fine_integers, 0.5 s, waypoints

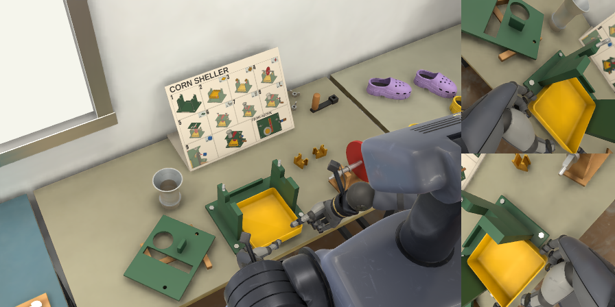R 455 -58 873, 9 85 -51, 43 -50 -75, 54, tips 15 1 125, 14 96 125, 6 43 74, -10 40 66, -21 39 60. L 423 59 867, 51 -75 -42, -45 -65 61, 53, tips 15 -2 125, 15 -97 125, 6 -44 74, -10 -40 66, -22 -39 60. Base. Camera -210 384 2071, 61 -22 -76, -33 -94 1
45504,-5829,87329,-20891,-4235,-3621,5359,1492,89,12453,1442,9553,12463,623,4343,7418,-974,4023,6601,-2125,3900,5985,42278,5910,86688,21083,-2411,8925,5348,1480,-179,12451,1457,-9684,12469,624,-4371,7427,-984,-3993,6618,-2151,-3886,5968,0,0,0

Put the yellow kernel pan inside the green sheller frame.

47029,-4677,87226,-20712,-4222,-3490,3876,1501,98,12456,1545,8692,12630,611,4346,7441,-979,4058,6599,-2103,3939,5968,44108,5506,86526,20911,-2433,8825,3853,1535,-214,12479,1490,-8712,12559,625,-4371,7461,-990,-4001,6607,-2132,-3893,5969,1,0,0
